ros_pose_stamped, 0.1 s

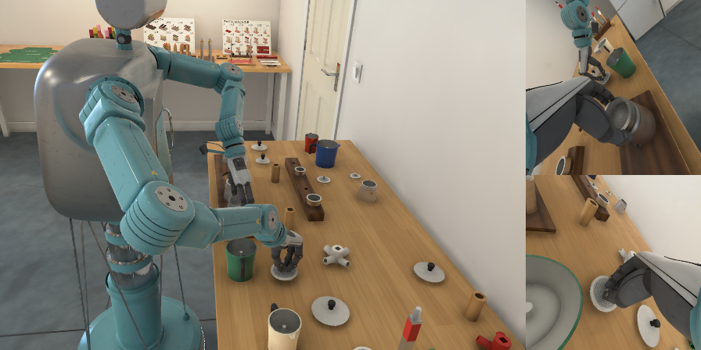R 446 -286 839, 0 0 -100, 88 48 0, 3, tips 15 35 124, 21 55 125, 4 51 125. L 351 -56 891, 6 -2 -100, -30 95 -3, 63, tips 15 -5 124, 21 -84 125, 4 -82 125. Base. Camera 242 -1055 1532, 15 87 -48, 99 -14 5
right_pose: {position: {x: 0.4463, y: -0.2862, z: 0.8395}, orientation: {x: -0.512, y: -0.859, z: -0.001, w: 0.000}}
right_gripper: {position: 0.0028}
right_thumb: {thumb_x: 0.0153, thumb_y: 0.0353, thumb_z: 0.1240}
right_index: {index_x: 0.0210, index_y: 0.0550, index_z: 0.1252}
right_middle: {middle_x: 0.0035, middle_y: 0.0512, middle_z: 0.1253}
left_pose: {position: {x: 0.3505, y: -0.0557, z: 0.8913}, orientation: {x: -0.152, y: 0.988, z: -0.012, w: 0.026}}
left_gripper: {position: 0.0626}
left_thumb: {thumb_x: 0.0153, thumb_y: -0.0055, thumb_z: 0.1244}
left_index: {index_x: 0.0210, index_y: -0.0840, index_z: 0.1253}
left_middle: {middle_x: 0.0041, middle_y: -0.0822, middle_z: 0.1254}
base: {forward: 0.0000, left: 0.0000, turn_left: 0.000}

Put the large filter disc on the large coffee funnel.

right_pose: {position: {x: 0.4333, y: -0.2532, z: 0.8683}, orientation: {x: -0.463, y: -0.886, z: -0.001, w: 0.002}}
right_gripper: {position: 0.0000}
right_thumb: {thumb_x: 0.0163, thumb_y: 0.0451, thumb_z: 0.1212}
right_index: {index_x: 0.0203, index_y: 0.0476, index_z: 0.1224}
right_middle: {middle_x: 0.0040, middle_y: 0.0489, middle_z: 0.1236}
left_pose: {position: {x: 0.3507, y: -0.0553, z: 0.8949}, orientation: {x: -0.152, y: 0.988, z: -0.013, w: 0.026}}
left_gripper: {position: 0.0687}
left_thumb: {thumb_x: 0.0153, thumb_y: -0.0020, thumb_z: 0.1244}
left_index: {index_x: 0.0210, index_y: -0.0890, index_z: 0.1253}
left_middle: {middle_x: 0.0041, middle_y: -0.0877, middle_z: 0.1255}
base: {forward: 0.0002, left: 0.0001, turn_left: 0.000}
